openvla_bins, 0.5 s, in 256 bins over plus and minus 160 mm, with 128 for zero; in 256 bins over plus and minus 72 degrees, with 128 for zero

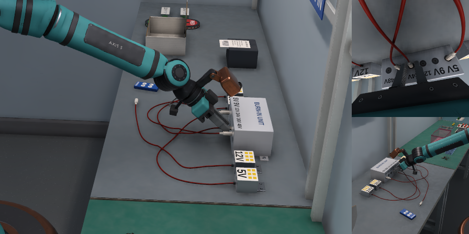R 144 24 1722, 70 64 33, 2 -48 88, 23. Camera 1684, 3 -88 -48

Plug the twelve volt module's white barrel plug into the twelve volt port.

111 107 120 128 124 128 52
